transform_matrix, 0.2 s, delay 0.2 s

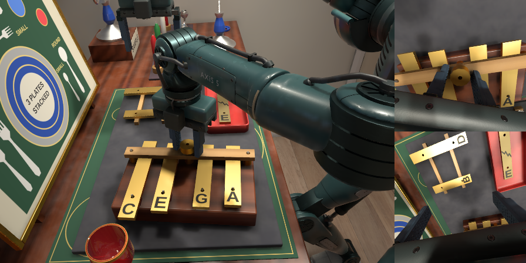R 546 -300 221, 1 0 -100, -96 27 -1, 110. L 509 -66 97, 1 0 -100, -78 62 -1, 40. Base. Camera 543 380 504, -10 -76 -64, -98 17 -6
right matrix: -0.270 -0.963 0.009 0.546 -0.963 0.270 -0.001 -0.300 -0.001 -0.009 -1.000 0.221; gripper: 0.110
left matrix: -0.622 -0.783 0.012 0.509 -0.783 0.622 -0.004 -0.066 -0.005 -0.012 -1.000 0.097; gripper: 0.040
base: 0.000 0.000 0.000

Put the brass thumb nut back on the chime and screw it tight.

right matrix: -0.270 -0.963 0.009 0.546 -0.963 0.270 -0.001 -0.300 -0.002 -0.009 -1.000 0.221
left matrix: 0.202 -0.979 0.006 0.509 -0.979 -0.202 -0.003 -0.065 0.005 -0.005 -1.000 0.097
